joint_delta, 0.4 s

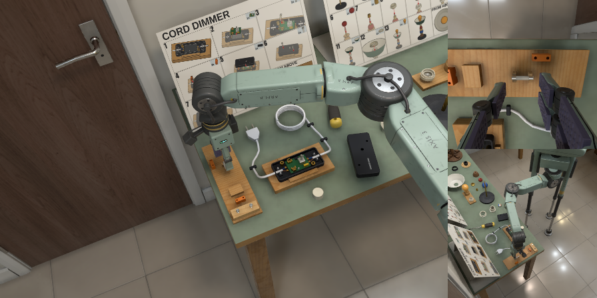R joints 53 100 -92 76 -80 90 -21, 811 -157 62, -1 0 -100, 69 -72 -1, 42. Torso joints 585. Base. Camera 437 365 966, 35 -48 -80, -91 -40 -15

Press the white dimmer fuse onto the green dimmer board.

R502488491506490486498500
